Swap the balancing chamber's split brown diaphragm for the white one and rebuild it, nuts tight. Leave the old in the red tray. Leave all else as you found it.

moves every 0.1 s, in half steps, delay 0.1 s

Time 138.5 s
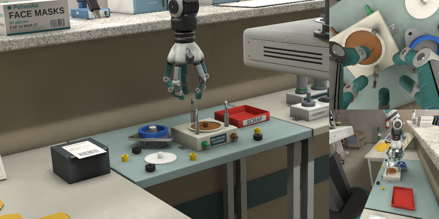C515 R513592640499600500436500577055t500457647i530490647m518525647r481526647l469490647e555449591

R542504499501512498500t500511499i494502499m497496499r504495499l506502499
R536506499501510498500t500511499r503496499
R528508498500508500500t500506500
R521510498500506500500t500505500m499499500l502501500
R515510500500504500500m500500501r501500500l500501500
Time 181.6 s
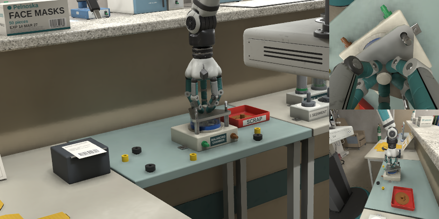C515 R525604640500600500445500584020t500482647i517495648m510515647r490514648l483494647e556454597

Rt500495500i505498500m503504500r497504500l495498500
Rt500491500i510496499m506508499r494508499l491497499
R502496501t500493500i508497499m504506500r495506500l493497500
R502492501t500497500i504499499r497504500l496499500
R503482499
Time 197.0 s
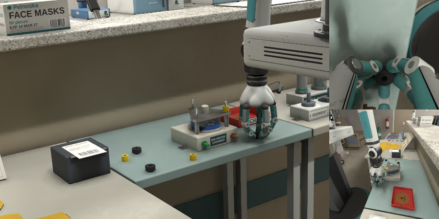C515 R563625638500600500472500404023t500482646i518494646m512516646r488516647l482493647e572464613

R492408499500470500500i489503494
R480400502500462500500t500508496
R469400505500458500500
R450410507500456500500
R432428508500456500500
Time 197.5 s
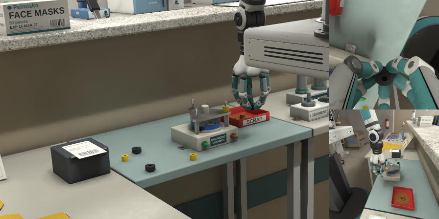C515 R558601638500600500503500400022t500482646i518495646m512516646r489516647l482494646e574447600

R424456509498462499500
R427482511497472501500
R451506508499482502500
R478518504
R494514500
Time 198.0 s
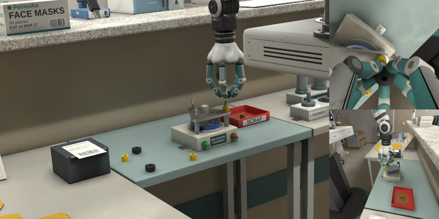C515 R541594641501600500530500404022t500482646i518495646m512516646r489516647l482494646e567444594

R501504498499498502500
hold
R504498499500500500500
Ri489502494m492491494l511506494
hold
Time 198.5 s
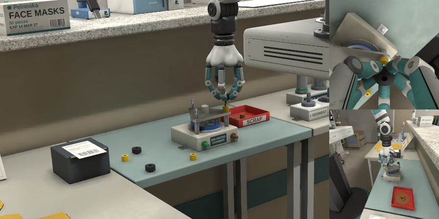C515 R540596641500600500530500405022t500482646i518495646m512516646r489516647l482494646e566445595

hold
R501500503
hold
R501504503
R502508501
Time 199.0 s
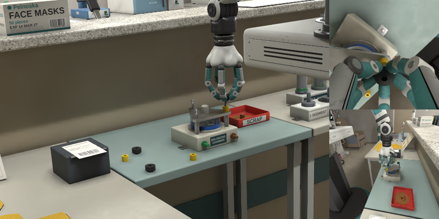C515 R540596641500600500530499405022t500482646i517494646m512516646r489516647l482494646e566446596

R503510499
R503510499
R500510500
R500508500
R503504499502500501500
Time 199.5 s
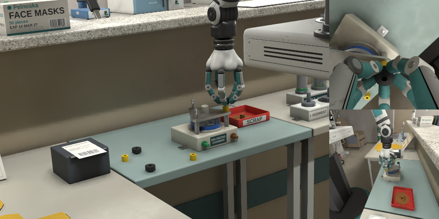C515 R540599641500600499530499405022t500482646i518494646m512516646r489516647l482494646e565448597

hold
hold
R502500501500512500500m491492494l511505494
R502500501500528500500
R502500501500560500500
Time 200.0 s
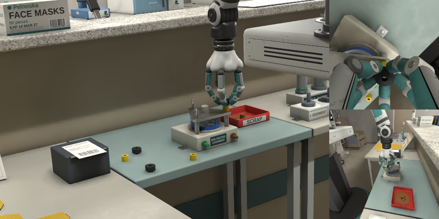C515 R540599641500600500527500404022t500482646i518494646m512516646r489516646l482494646e565448597

R502500501500590500500
R500500500500604500500
R500500500502606501500
R500500500502608501500
R500500500500608500500
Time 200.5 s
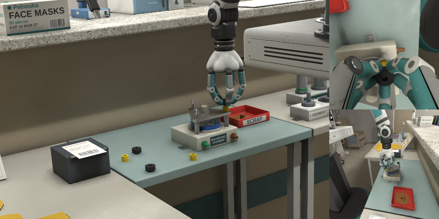C515 R541599641500600500445500417022t500482646i518494646m512516646r490516646l482494646e565448598

R500500500500608500500
R499500502500608500500
R499500502500606500500i488503494m489493494l511504494
R499500502502606501500
R499500502502608501500
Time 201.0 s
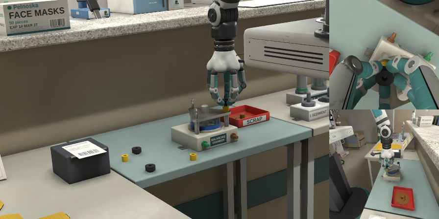C515 R541600641500600499400500500022t500482646i518494646m512516646r490516646l483494646e565448598

R499500502502608501500
R499500502500608500500
R499500502500608500500
R499500502502608501500
R501500503502606501500
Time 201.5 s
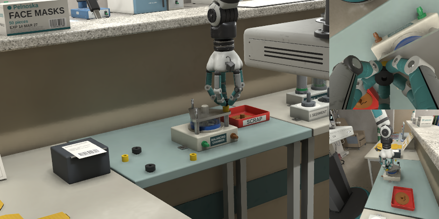C515 R540600641501600500444501583022t500482646i518494646m512516646r489515646l482493646e565448598

R501500503501606503500i489504494r506490494
R501500503501608503500
R501500503500608500500
R501500503500608500500
R501500503502606501500
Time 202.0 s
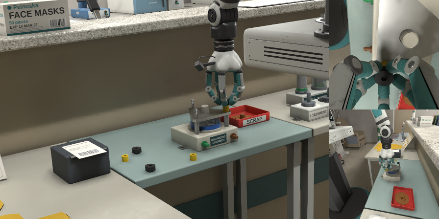C515 R540600641500600500529500596022t500482646i518494646m511516646r488515646l482493646e565448598

R501500503502606501500
R501500503500608500500m492492495r508490494l511506494
R501500503500608500500
R504500501502608501500
R504500501502608501500
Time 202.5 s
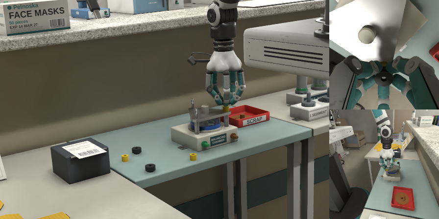C515 R540600641500600499598500520022t500482646i517495646m511516646r488515646l482493646e565448598

R502500501502608501500
R502500501500606500500
R502500501500606500500
R502500501500580500500i490502495r508489493
R502500501502538501500
